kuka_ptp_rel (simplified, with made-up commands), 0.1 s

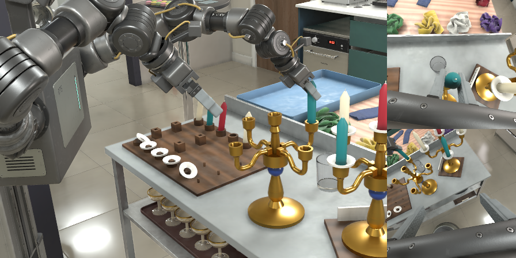R joints 146 55 -104 121 -69 18 144, 495 -277 526, 55 30 -78, 39 -92 -8, 110. L joints 110 3 -118 46 -67 -2 -25, 795 186 358, 58 21 -79, 33 -94 -1, 24. Torso joints 921. Camera 542 -1300 889, -6 92 -39, 100 4 -7

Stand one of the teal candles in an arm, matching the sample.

R: PTP_REL {A1 0.06, A2 0.03, A3 0.03, A4 0.09, A5 -0.03, A6 0.03, A7 0.07}
L: PTP_REL {A1 -0.26, A2 0.25, A3 0.10, A4 0.66, A5 0.17, A6 -0.52, A7 0.39}
L: GRIP(0.0)
